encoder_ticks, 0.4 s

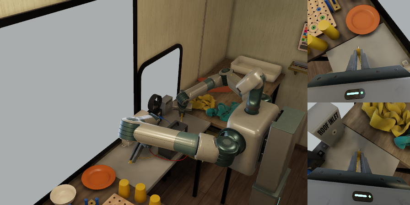R joints 84 45 -104 108 55 -94 -50, 626 -368 46, 24 -47 -85, -89 -45 0, 13. L joints 98 26 -119 108 75 -92 -25, 595 237 76, 17 49 -86, 95 -33 0, 13. Torso joints 655. Base. Camera -282 1315 1336, 48 -70 -53, -81 -58 3
2999,2564,868,3272,2671,974,1478,13,3162,2347,696,3281,2896,1006,1762,13,655,0,0,2048

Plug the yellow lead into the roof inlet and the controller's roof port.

3021,2611,843,3299,2616,1086,1305,0,3182,2306,705,3297,2840,1046,1621,0,658,0,0,2048
